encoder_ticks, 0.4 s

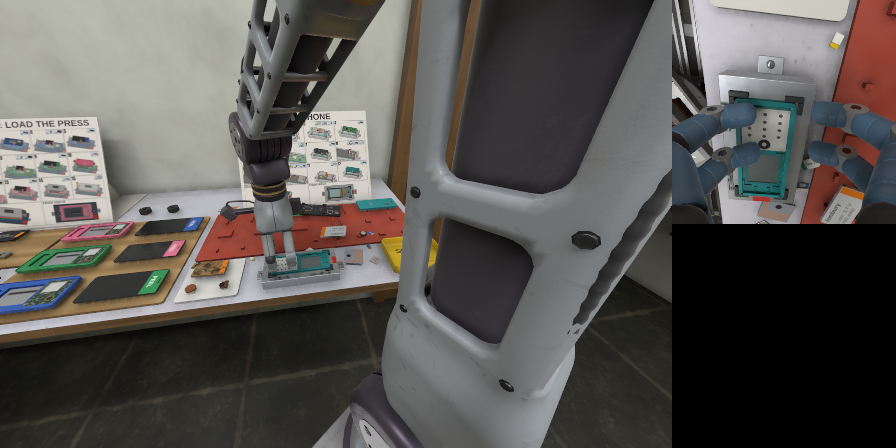R joints 3 -1 128 1 53 20, 671 -19 34, 0 1 -100, 91 -41 0, 41, tips 18 -28 131, 18 29 130, -18 28 130, -18 -28 130. Torso joints 157. Base. Head -41 34. Camera 313 132 368, 63 -54 -56, -66 -76 0
2088,2037,3509,2058,2646,2277,41,18,-28,131,18,29,130,-18,28,130,-18,-28,130,157,0,0,2048,1582,2434

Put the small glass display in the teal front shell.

2065,2172,3340,2082,2690,1864,40,18,-28,131,18,28,130,-18,28,130,-18,-28,130,157,0,0,2048,1583,2434
